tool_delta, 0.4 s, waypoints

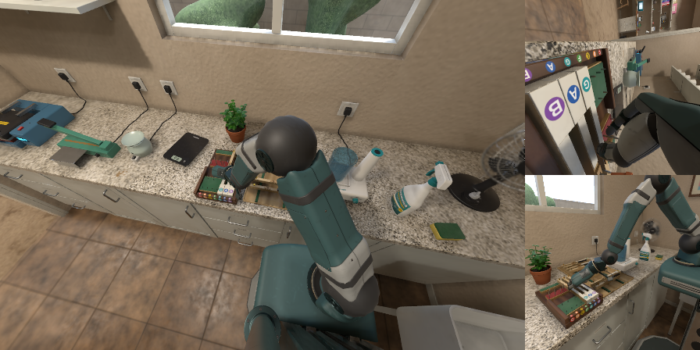R -175 679 481, 8 74 66, -98 -5 17, 9, tips 16 30 124, 16 62 126, 6 45 63. Base. Head 10 56. Camera 757, 0 83 56, 100 0 0

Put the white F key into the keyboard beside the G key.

R465503461500500500501t499500501i499502500m500498506 B500500500
